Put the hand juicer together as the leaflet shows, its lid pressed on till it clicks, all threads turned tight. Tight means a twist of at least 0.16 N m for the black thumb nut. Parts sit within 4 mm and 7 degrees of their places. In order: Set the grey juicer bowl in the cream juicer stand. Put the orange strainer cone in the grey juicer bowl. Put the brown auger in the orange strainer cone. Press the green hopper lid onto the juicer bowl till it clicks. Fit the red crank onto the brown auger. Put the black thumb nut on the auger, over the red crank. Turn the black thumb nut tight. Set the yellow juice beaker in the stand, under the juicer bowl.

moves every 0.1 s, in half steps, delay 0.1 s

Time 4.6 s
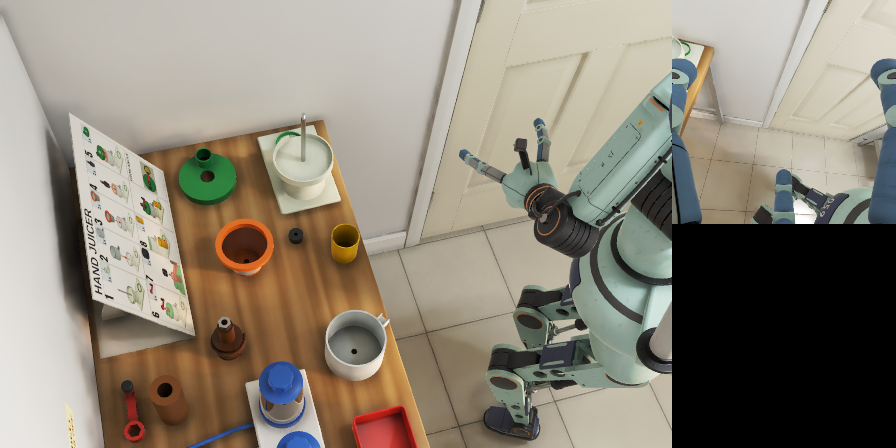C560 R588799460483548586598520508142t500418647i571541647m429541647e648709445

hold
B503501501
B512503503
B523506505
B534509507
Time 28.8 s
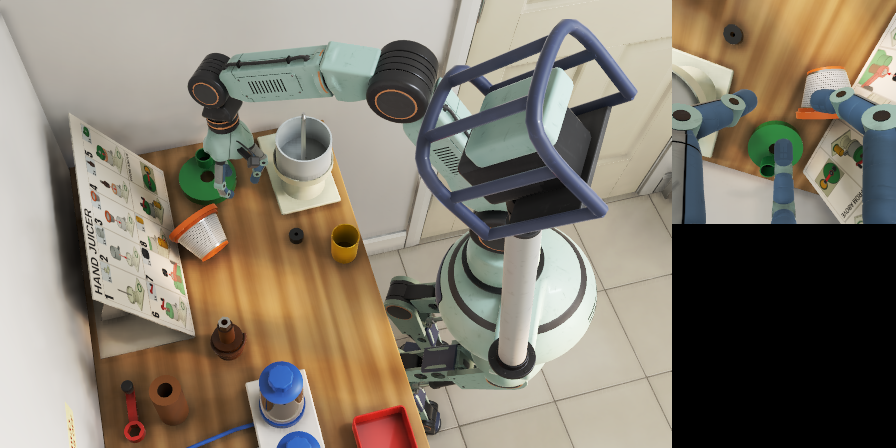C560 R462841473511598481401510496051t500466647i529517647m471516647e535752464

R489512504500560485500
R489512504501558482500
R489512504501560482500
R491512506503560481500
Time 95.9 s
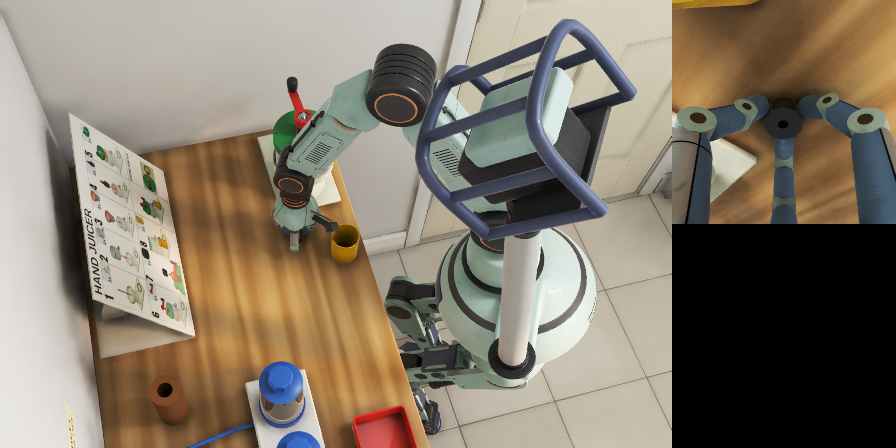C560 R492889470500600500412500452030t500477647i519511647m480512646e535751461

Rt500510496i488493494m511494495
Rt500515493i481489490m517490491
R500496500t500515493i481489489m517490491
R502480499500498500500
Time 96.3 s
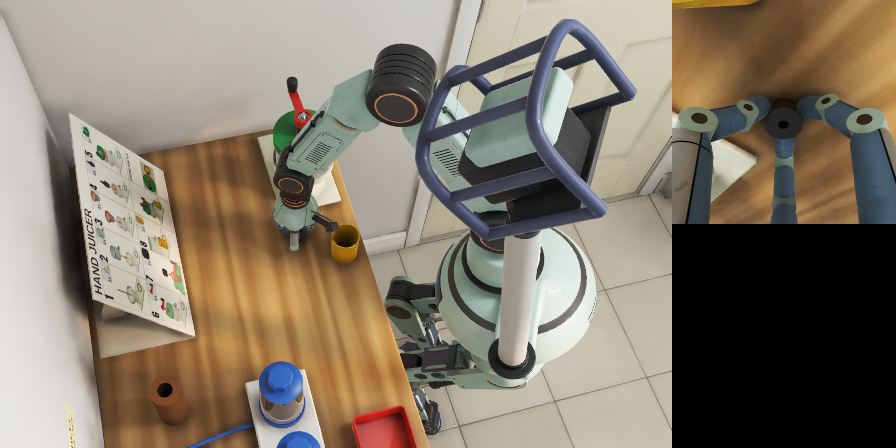C560 R492888470500600500412500452027t500479646i518511646m482511646e535751461

R504460500500494500500
R514434503500480500500i482488490
R526414507500466500500
R541404510499452498500
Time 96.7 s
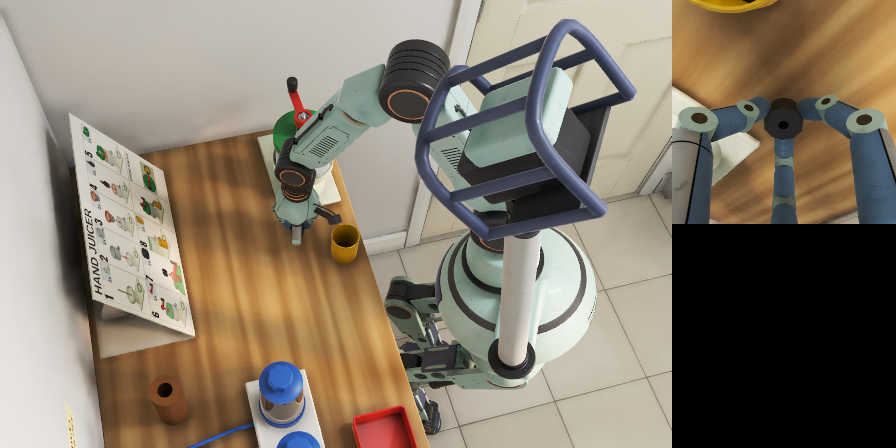C560 R493880471500600501416500446026t500479646i518511646m482511646e542746460

R546398512499440498500
R549398515500432500500
R552396516500424500500
R544398523499424498500
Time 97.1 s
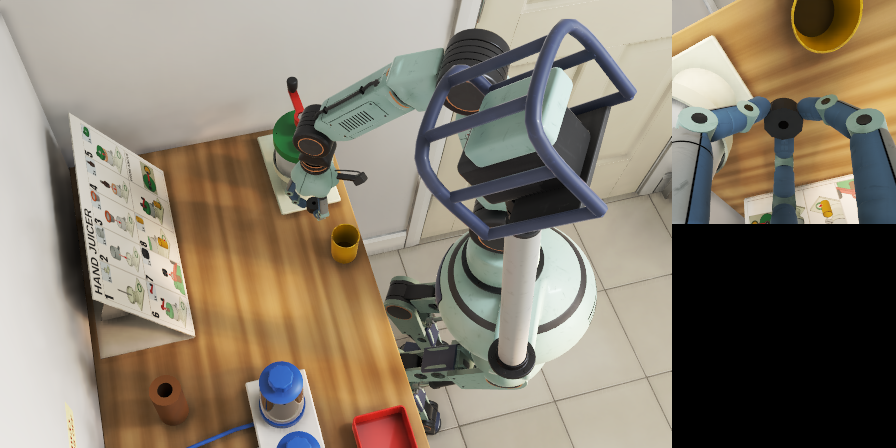C560 R504855474499600500452500412026t500479646i518511646m482511646e570734454

R529398536499422498500
R509400550499420498500
R491404562501422497500
R471414572501426497500
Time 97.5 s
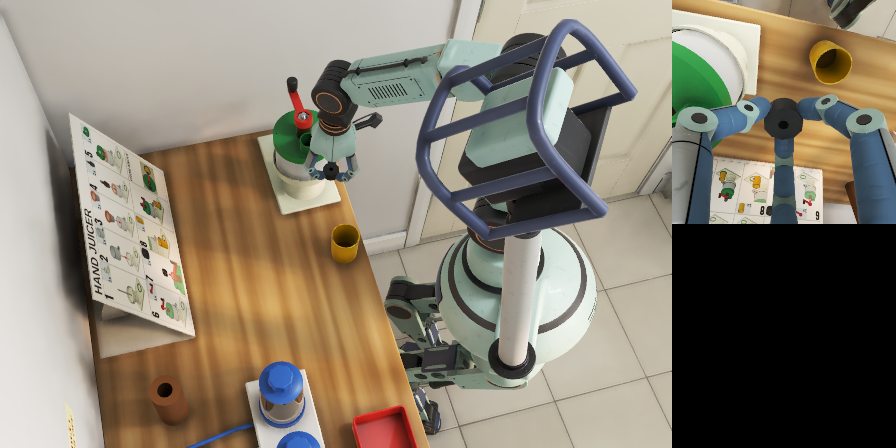C560 R509833482499600500509500400026t500479646i518511646m482511646e580732450

R458426577502432499500
R450440579500442500500
R449452570500454500500
R456466557500468500500
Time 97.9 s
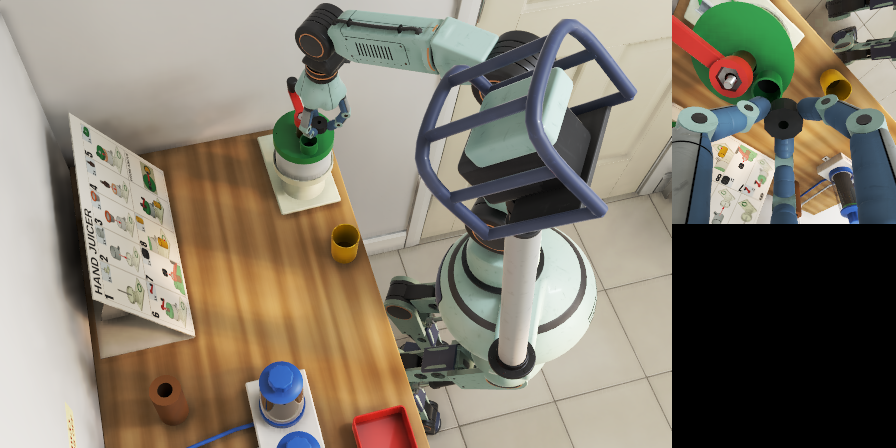C560 R500817498500600499554500416026t500479646i518511646m482511646e570734455

R468480539502482499500
R484490519503492501500
R494496507
R500500500500500500500i483487490m517490491
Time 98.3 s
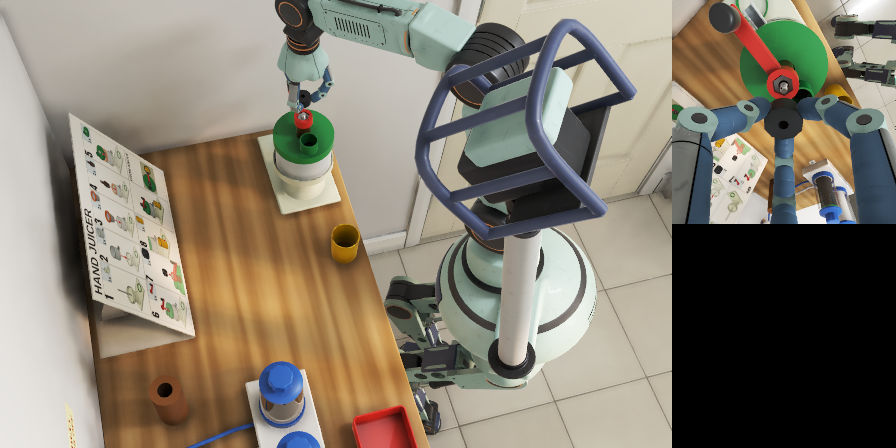C560 R495813505500600500564500423026t500479646i518511646m482511646e566735458

R500502500
R500504500
R503520501503500501500
R505536502
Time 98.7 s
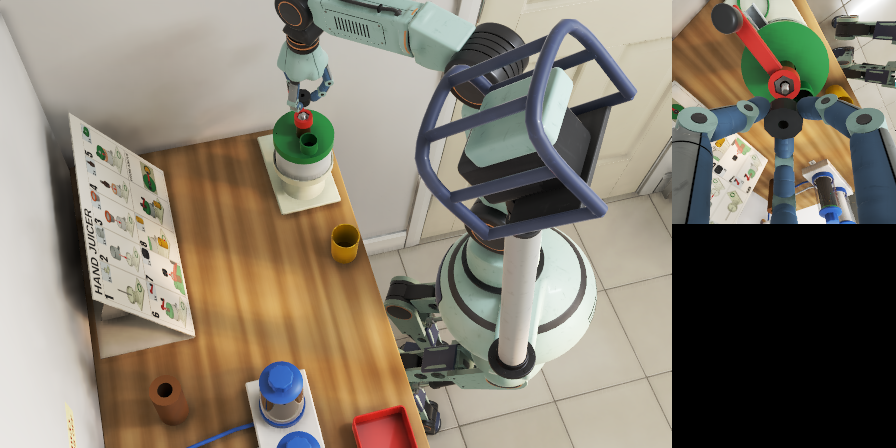C560 R495814506500600500564500423026t500478646i518510646m482511646e566735458

R503540503
R501536502502500499500
R500528500
R500518500
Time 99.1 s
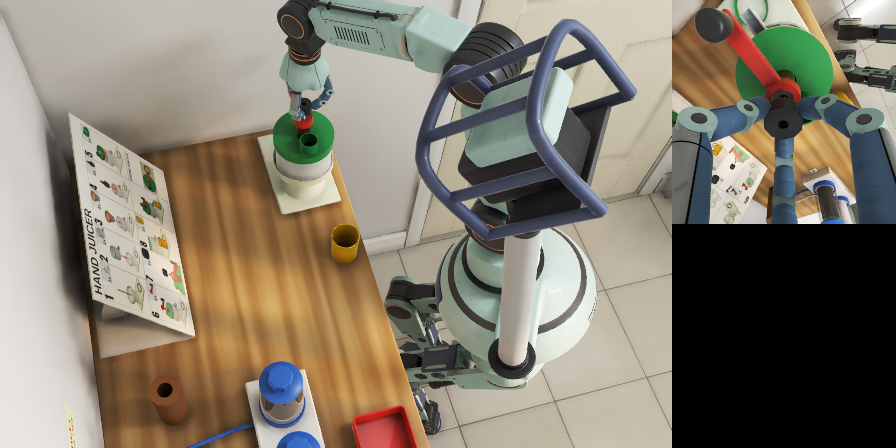C560 R495821506500600501564501424026t500478646i518510646m482511646e565736459

R500514500
R500514500
hold
Rt500513494i485490492m513492493
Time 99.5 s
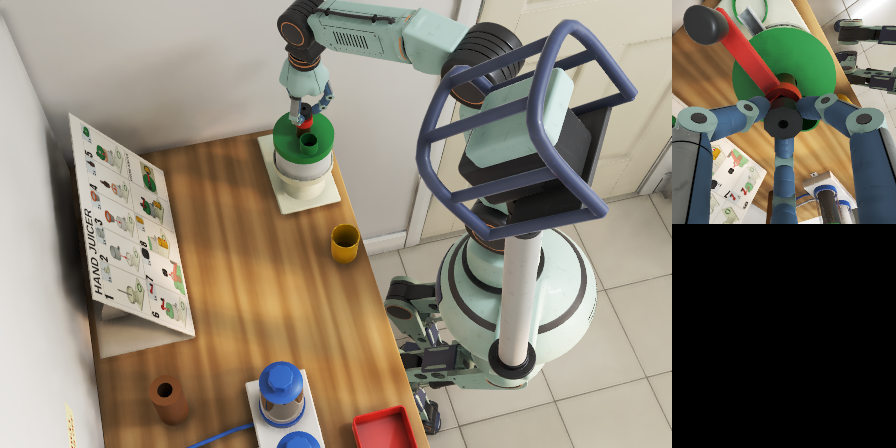C560 R495825506500600502564501424026t500478646i518510646m482511645e564736459

R501500502t500514494i483489491m515491492
Ri482488490m516490491
R501500502500502500500i483488490
R501500502500516500500
R501500502500534500500
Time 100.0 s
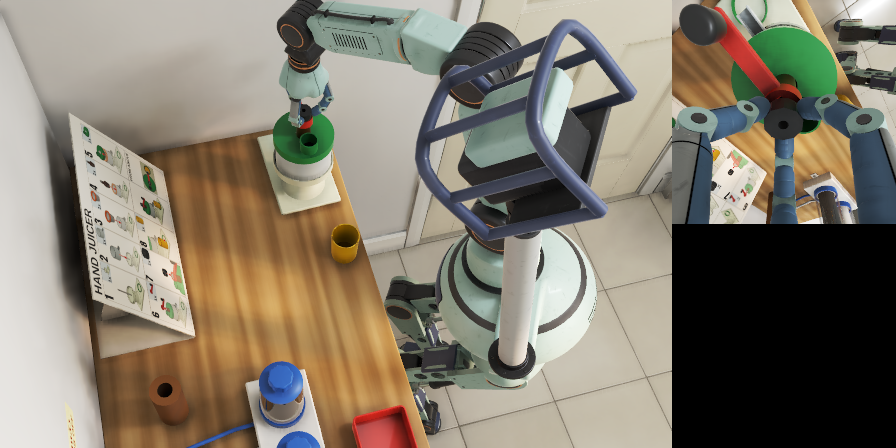C560 R495825506500600502563501422026t500478646i518510646m482511645e564736459

R501500502500564500500
R501500502500590500500
R500500500500606500500
R500500500500618500500
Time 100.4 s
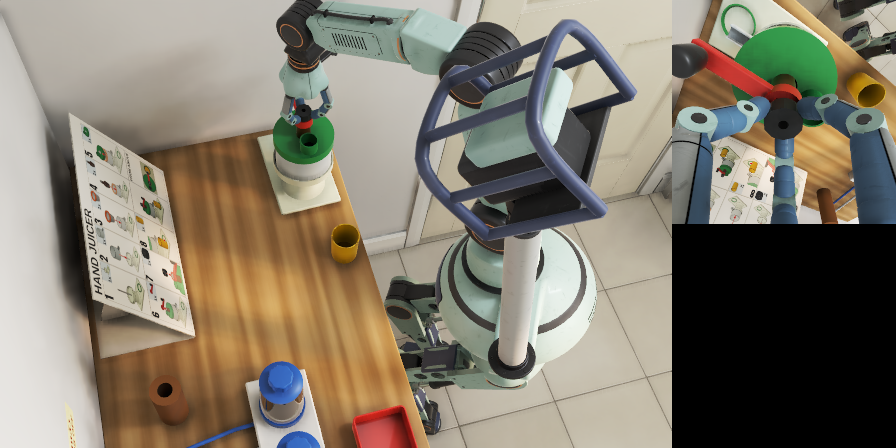C560 R495825506500600501515501401026t500479646i518510646m482511645e564736459

R501500502500618500500
R500500500500620500500
R500500500499618498500
R500500500499618498500
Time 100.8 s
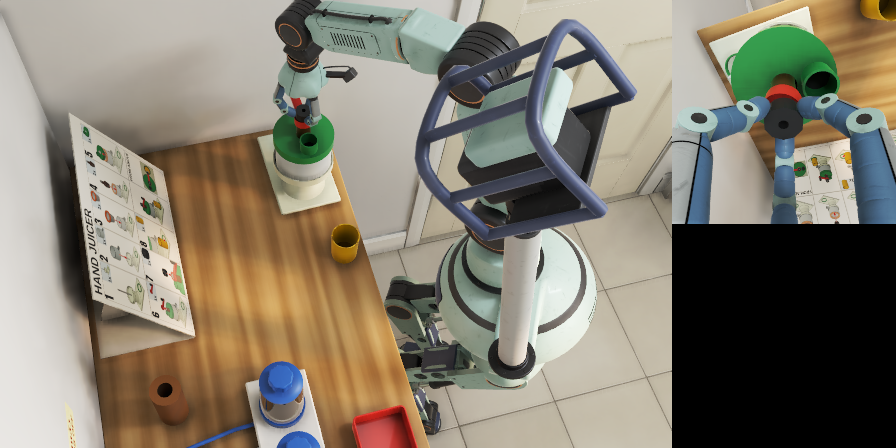C560 R495825506501600501432501427026t500478646i518510646m482511645e563736460

R500500500500618500500
R500500500500618500500
R500500500500620500500
R500500500500618500500
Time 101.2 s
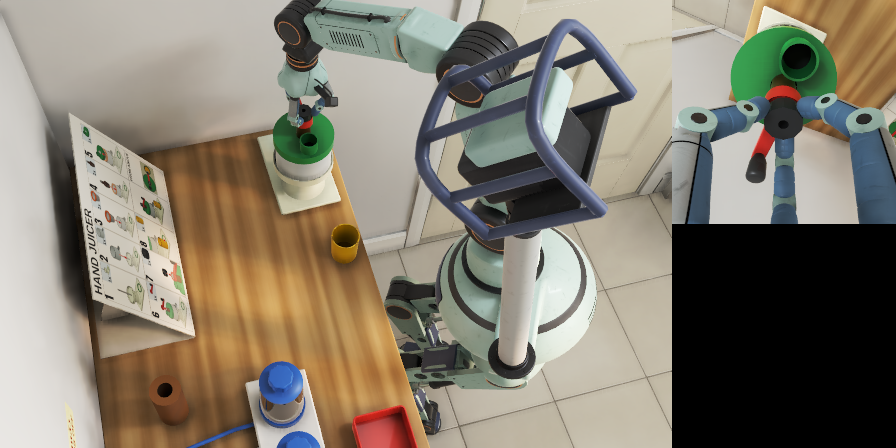C560 R495825506501600499400502507026t500478646i518510646m482511645e563736460

R500500500500618500500
R500500500500620500500
R500500500502620499500
R500500500502618499500t500515493i482489490m515489492
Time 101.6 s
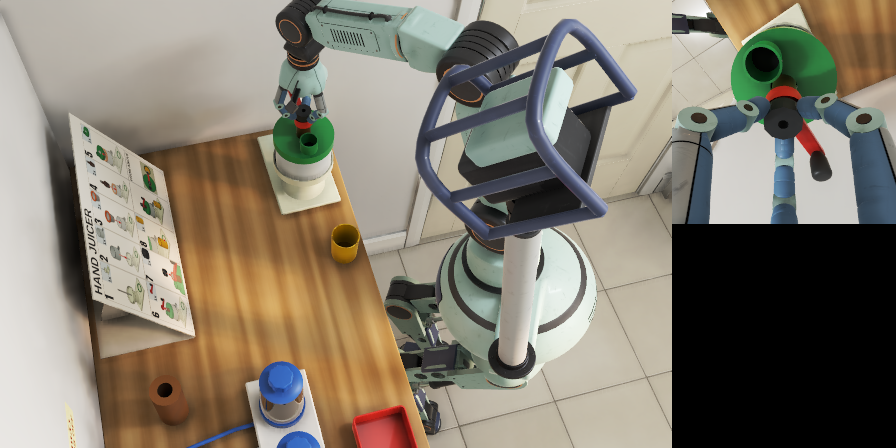C560 R495825506500600498443501582026t500478646i518510646m482511645e563736460

R500500500500618500500
R501500502500620500500
R501500502500618500500
R500500500500618500500
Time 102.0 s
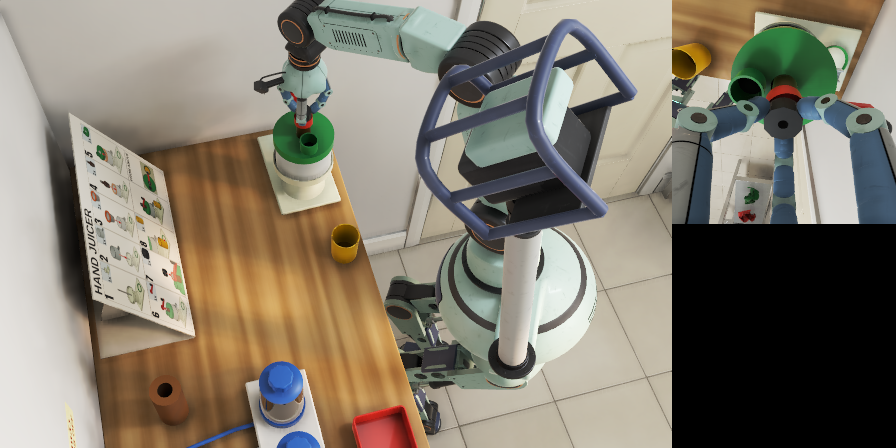C560 R495825506499600499528501596026t500478646i518510646m482510645e564736460

R500500500500618500500
R500500500502616499500
R500500500502618499500
R501500502500616500500
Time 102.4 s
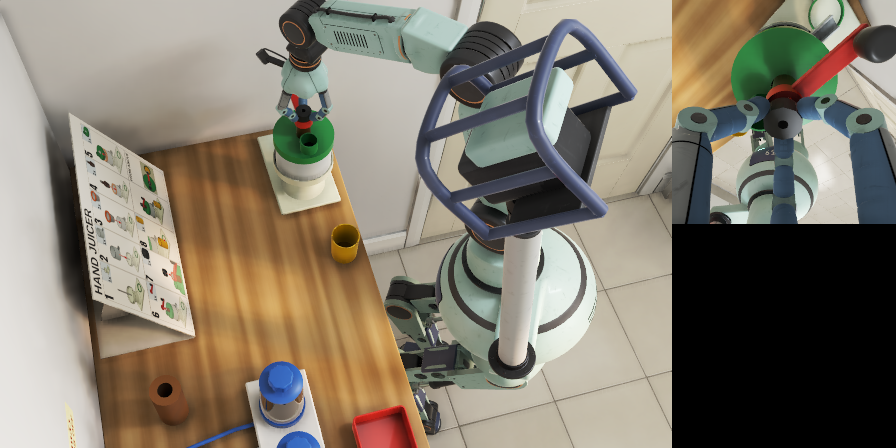C560 R495825506499600500588501548026t500478646i518510646m482510645e564736459

R501500502500610500500
R500500500500592500500
R500500500500554500500
hold
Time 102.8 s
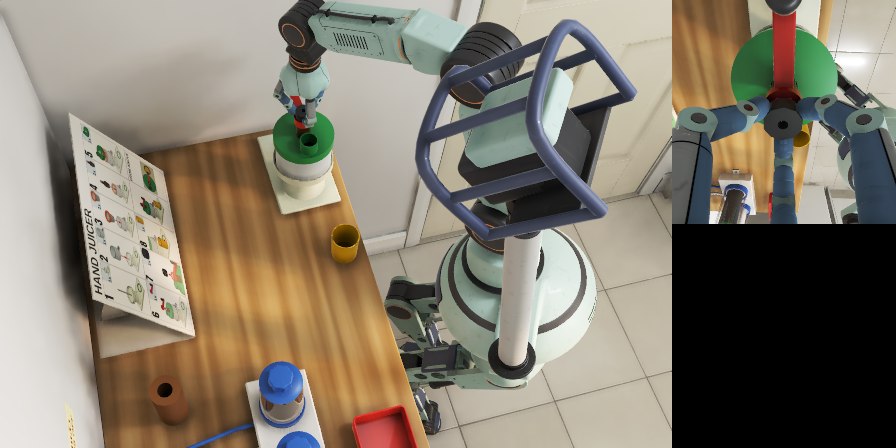C560 R495825506499600501594502466026t500478646i518511646m481510646e564736459

Rt501514494i485489492m514491493
R501500502500500500500t501515493i483488490m516490491
Rt500510496i489492494m510494495
R501500502500498500500t500503499i496497499m504498499
R501500502500492500500t500499500i501501500m499500500
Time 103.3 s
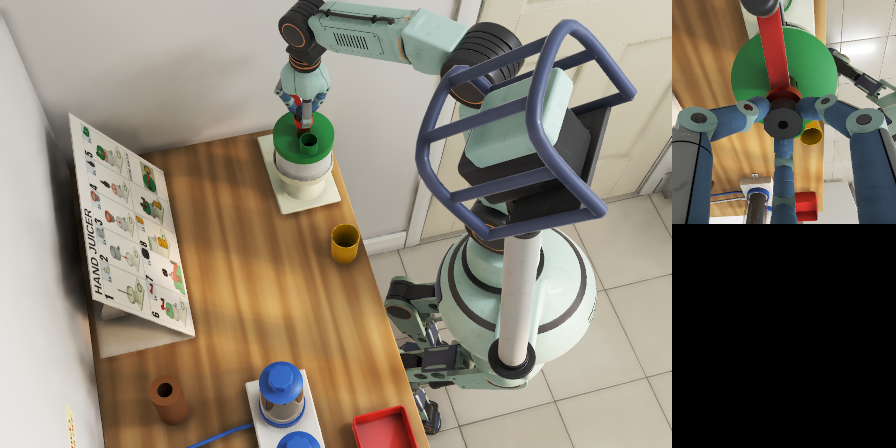C560 R495825506499600501593502464028t500478646i518511646m481511646e564736459

R500500500500480500500t500497500i503501500m498501500
R500500500500462500500t500497500i503501500m498502500
R500500500500434500500
R500500500500410500500i501501500
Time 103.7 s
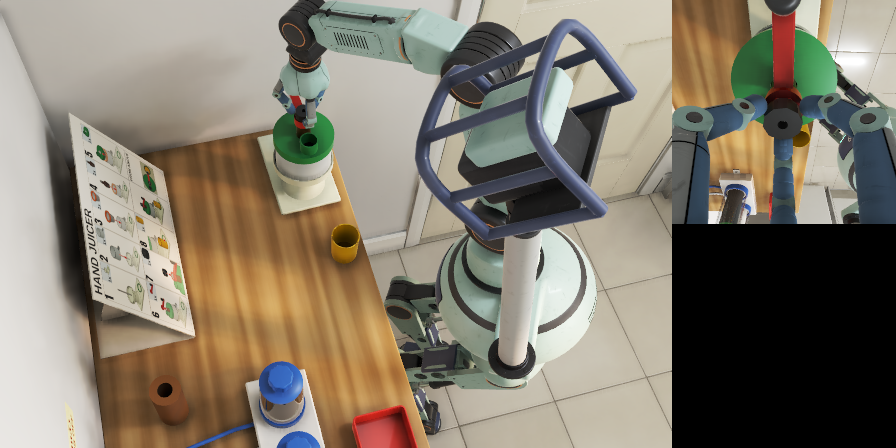C560 R495825506499600501600501493034t500474647i521512646m478512646e565736459

R500500500500394500500i502501500
R498500501500386500500t500499500m499500500
R498500501500382500500i502501500m499501500
R501500502500382500500
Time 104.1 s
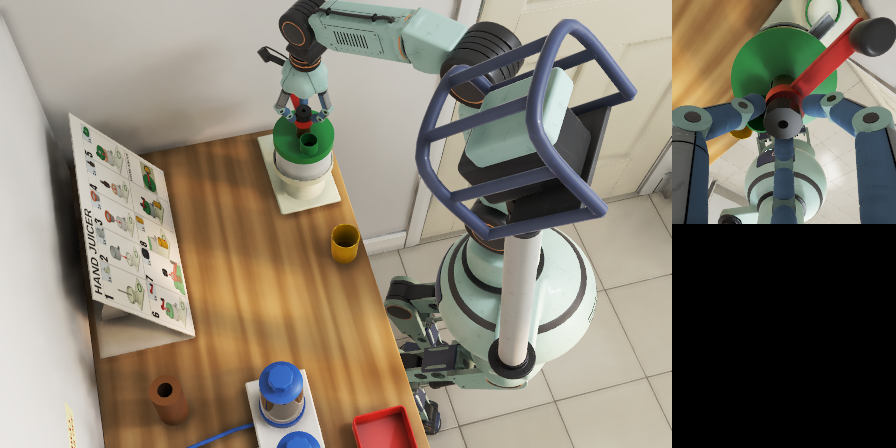C560 R495825506499600500572501569037t500473647i523513646m478513646e564736459

R501500502500380500500m499501500
R500500500498382501500
R500500500498382501500
R500500500500384500500
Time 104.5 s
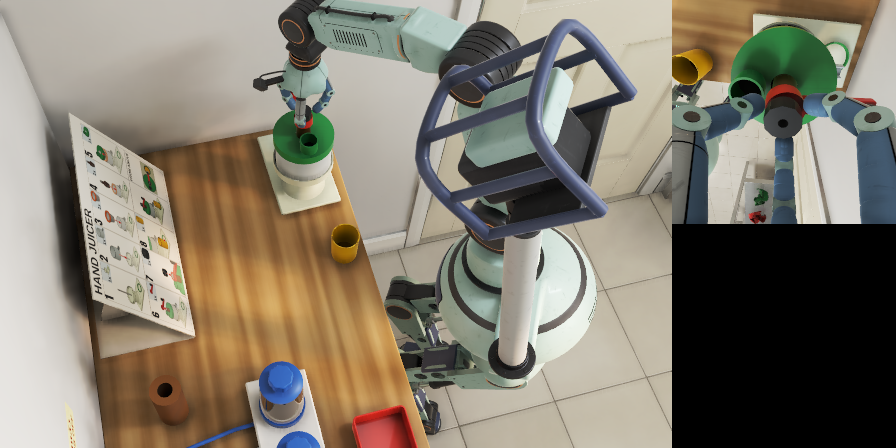C560 R495825506499600499502501600038t500473647i523514646m477514646e564736460

R500500500500380500500
R500500500500382500500
R500502500500380500500
R500502500500384500500
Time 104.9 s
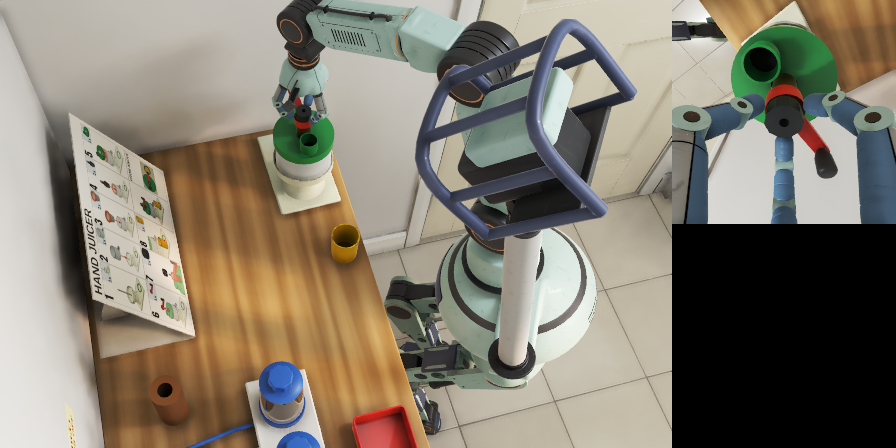C560 R495825506500600499423501564038t500473647i523514646m477514646e563736460

R500500500500384500500
R498500501500382500500
R497500499500380500500
R499500498500382500500
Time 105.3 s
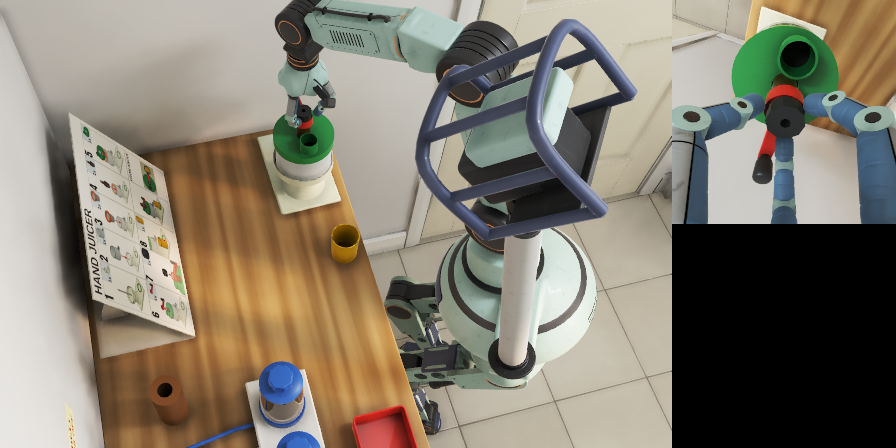C560 R495825506501600500402501481038t500473647i523514646m477514646e563736460

R500498500500380500500
R500500500500382500500
R500500500500382500500
R500500500500380500500
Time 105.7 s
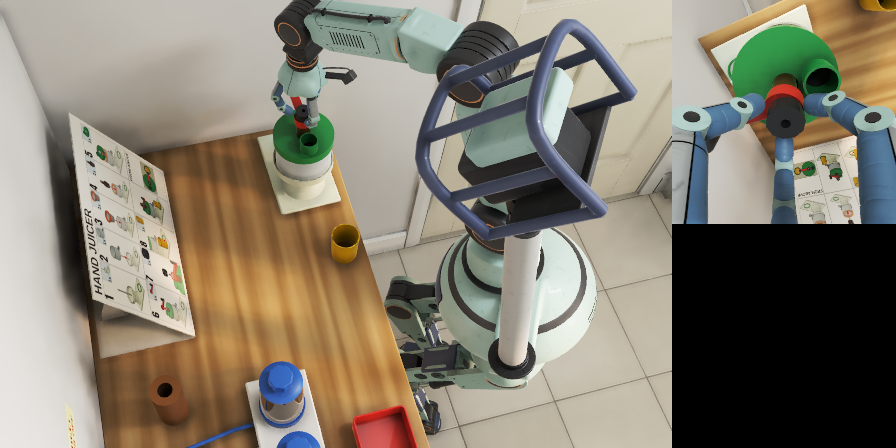C560 R495825506501600501453501412038t500473647i523514646m477514646e563736460

R502500499500380500500
R502500499500384500500
R500500500500388500500
R498500501500400500500
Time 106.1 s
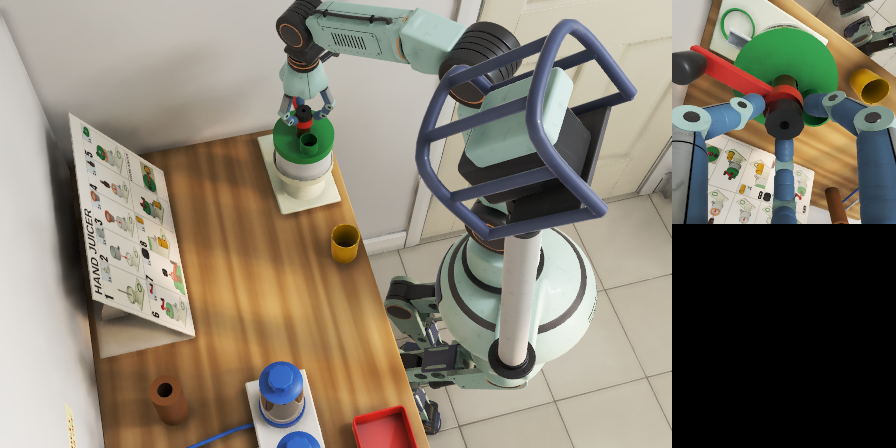C560 R495825506500600502539501408038t500473647i523514646m477514646e564736459

R500500500500440500500
R500500500
hold
hold
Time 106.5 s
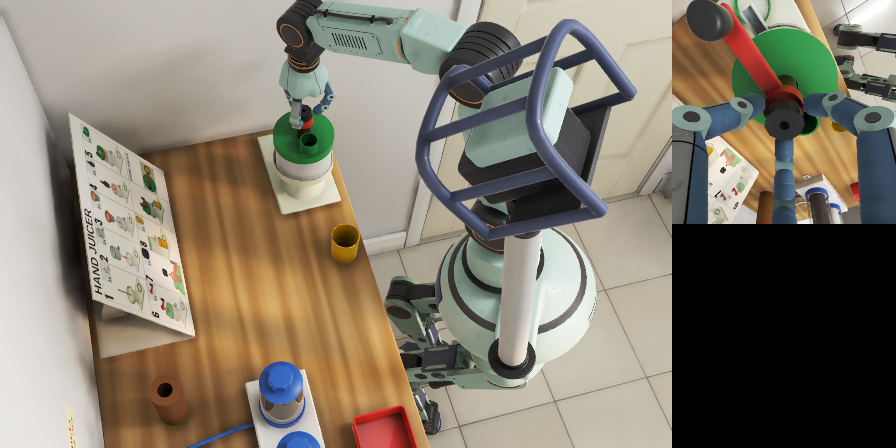C560 R495825506500600502569501428038t500473647i523514646m477514646e564736459

R500500500500502500500t500505500i496497500m503498500
R500500500500506500500
R500500500500520500500t500505500i496498500m503498500
R500500500500538500500t500505500i496498500m504498500
R500500500500566500500t500503500i499500500m504498500
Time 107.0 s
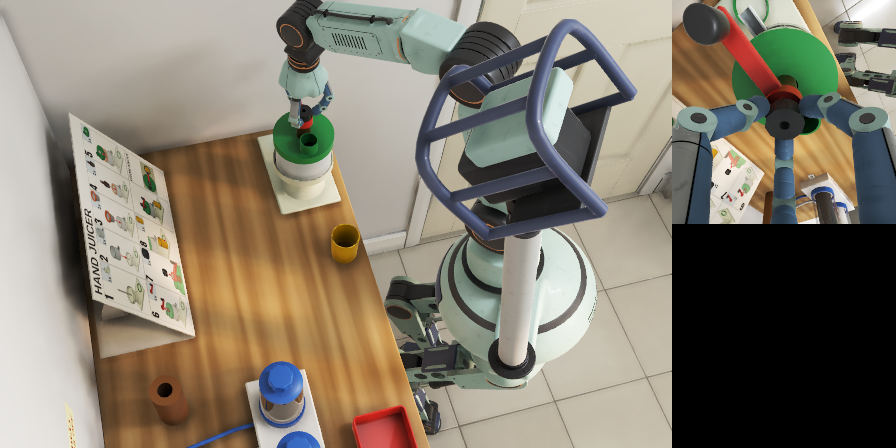C560 R495825506500600502564501423031t500478647i520511647m479512646e564736459

R500500500500590500500t500503498i495498498m504497498
R502500499500606500500t500509496i487494494m510493495
R501500497500614500500t500514493i480490489m517489490
R499500498500618500500t500515493i480490489m517489490
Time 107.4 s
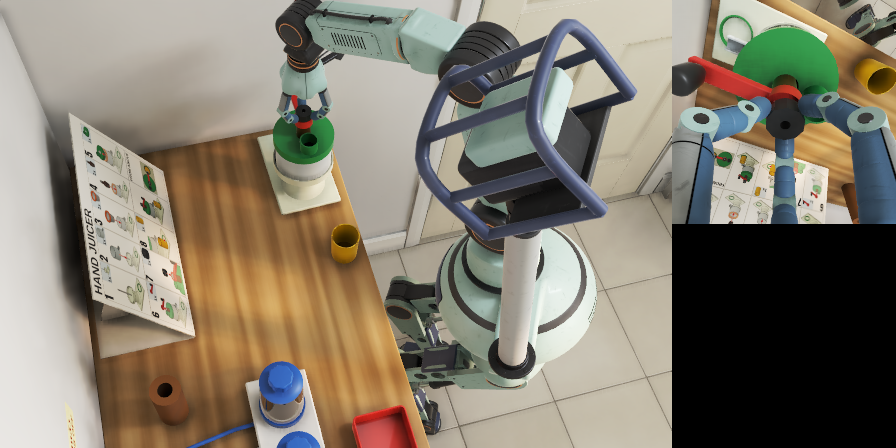C560 R495825506501600501495501400027t500480646i519510646m481511646e564736460

R499500498500618500500i481491490
R499498498500616500500
R499498498500620500500
R499498498500620500500m517491491
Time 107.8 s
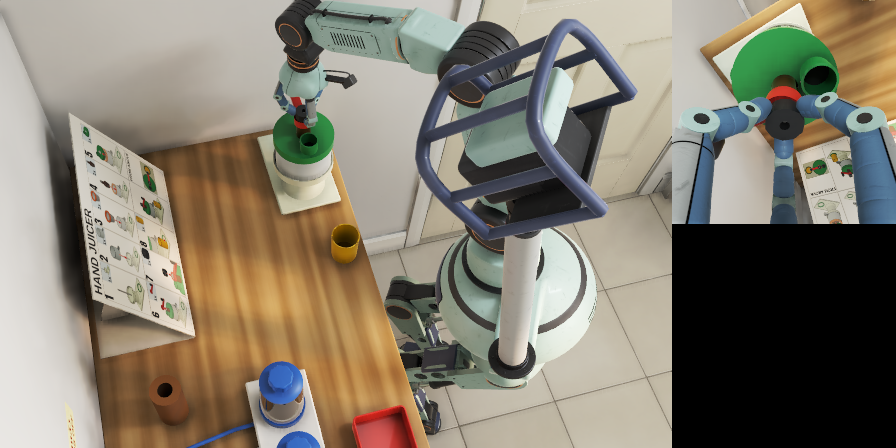C560 R495826506501600500420501440026t500480646i519509646m481511646e563736460

R497498499500620500500
R497498499500618500500
R497498499500618500500
R497498499500620500500
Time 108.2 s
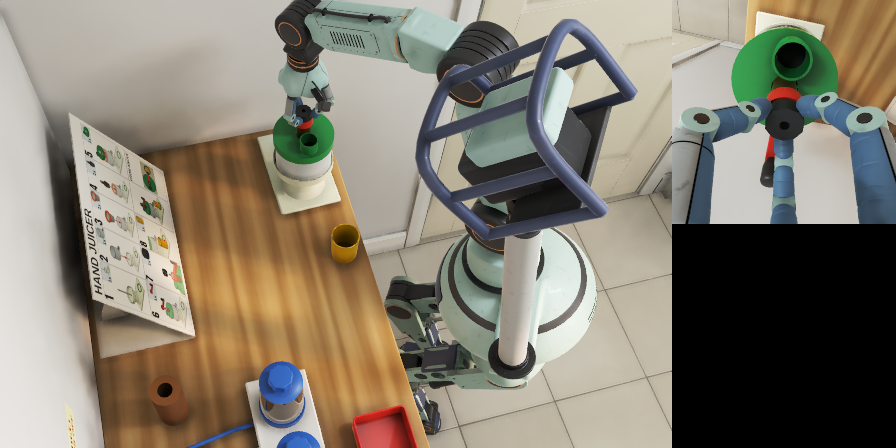C560 R495826505501600499403501526026t500480646i519509646m481511646e563736460

R498498501500618500500
R498498501500618500500
R498498501500618500500
R498498501501618502500i481492490
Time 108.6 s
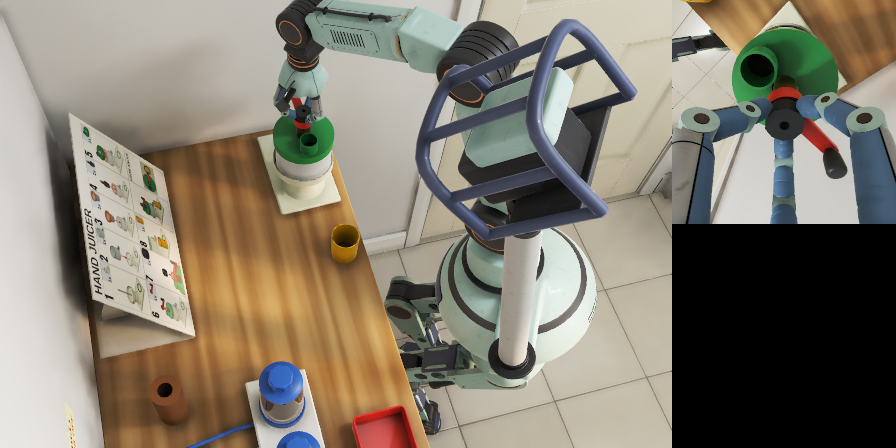C560 R495826505500600498460502591026t500480646i519509646m481511646e563736460

R498498501502618499500
R498498501500618500500
R499498503500618500500
R499496503500620500500
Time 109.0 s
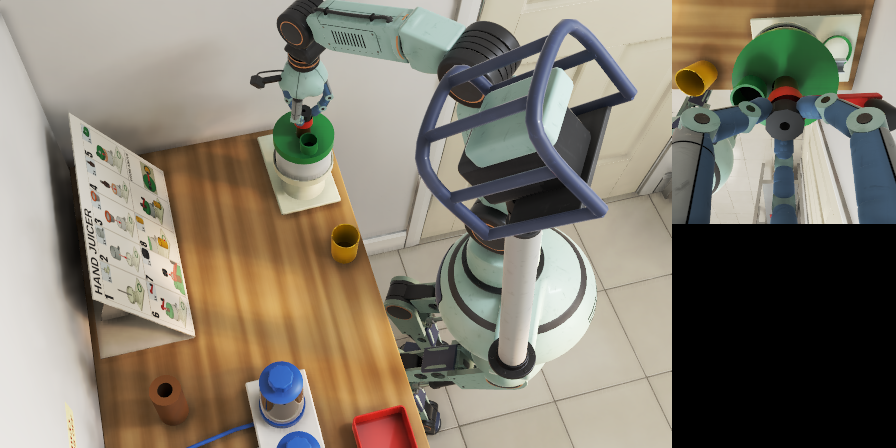C560 R495826505499600499535501594026t500480646i518510646m481511646e564736460

R501498502502618499500
R501498502502620499500
R501496502500618500500
R501496502500612500500
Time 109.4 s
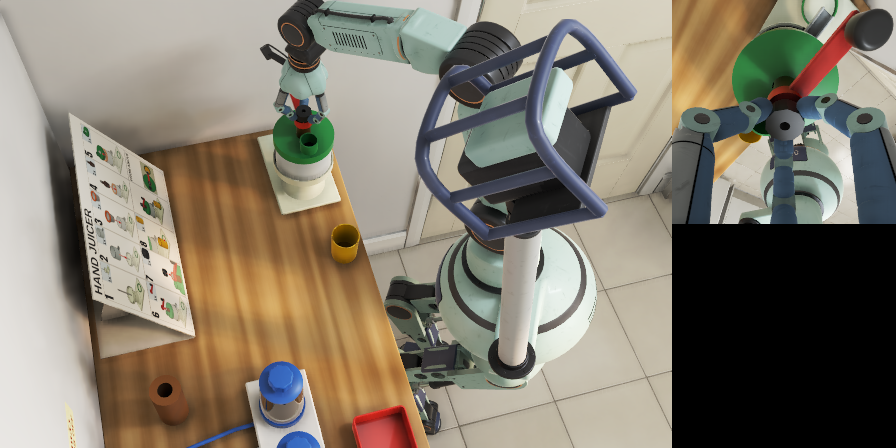C560 R495826506499600501598501520026t500481646i518510646m480511646e564736459

R502496499500598500500
R502496499500560500500
R500496500500522500500t500511495i484493493m515492493
Rt500509496i486495494m513494494
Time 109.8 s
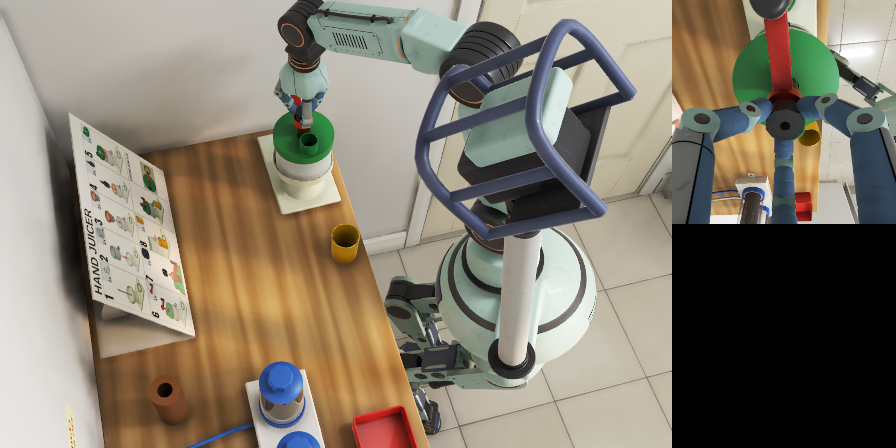C560 R495826506499600501594502465026t500480646i519510646m481511646e564736459

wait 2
Rm513493494
R502496499
R502494499
hold
Rt500510495i485494493m514493493
Rt500512495i483493492m516492492
Rt500513494i481492491m518491491
R502494499500498500500t500507497i490496496m509495496
R502494499500496500500t500499500i501500500m500500501
